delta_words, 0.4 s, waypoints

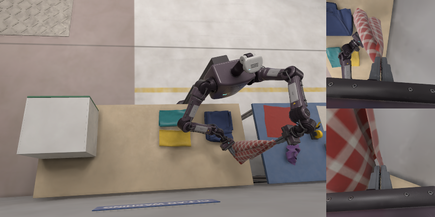R 746 1584 186, 59 21 -78, -80 0 -61, 2. L 830 1144 214, -20 95 -24, 3 -23 -97, 2. Base. Camera 2686, 10 94 33, 99 -10 0

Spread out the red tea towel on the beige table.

R right 0 tipaway 0 open 1 L right 0 tipaway 0 close 2 B500500500
